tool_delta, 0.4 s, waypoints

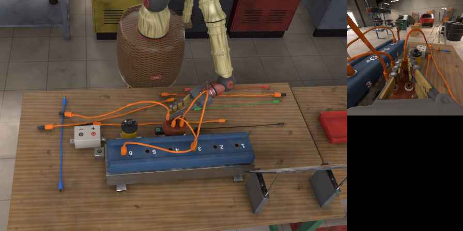R 134 1271 1015, -83 26 -49, -51 1 86, 15. Base. Camera 2262, 9 78 62, 99 -11 0

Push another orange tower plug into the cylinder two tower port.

R490500502500499500485 B499501500
